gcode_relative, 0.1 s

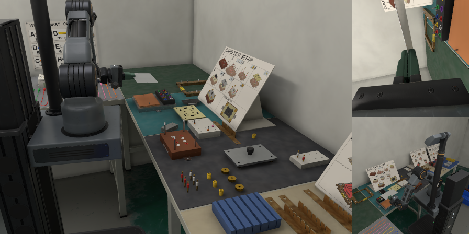R 245 451 149, 99 13 -10, -10 0 -99, 0. Base. Camera 205 -999 557, 16 90 -40, 98 -17 -1

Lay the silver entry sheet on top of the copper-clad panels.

G91 G1 X0.7 Y2.2 Z-11.4
